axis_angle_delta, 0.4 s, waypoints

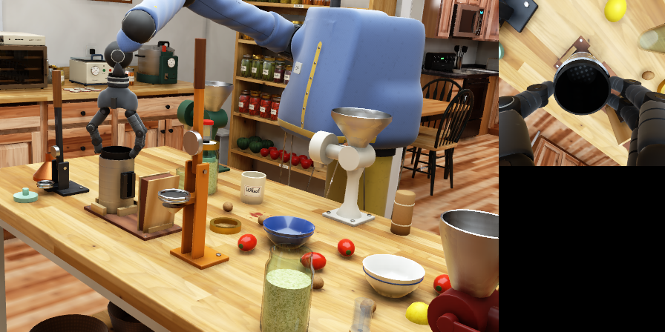R 885 209 192, 0 0 -100, -88 47 0, 80, tips 0 -53 176, 15 50 178, -15 50 178. Base. Camera 1269 1816 591, -44 -86 -25, -90 43 8

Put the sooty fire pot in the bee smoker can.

position: 0.1 0.2 0.0; rotation: 0.88 -0.40 0.27 0.1; gripper: 6.5; thumb: 0.0 2.1 -0.3; index: 0.0 -1.8 -0.2; middle: 0.0 -1.7 -0.2
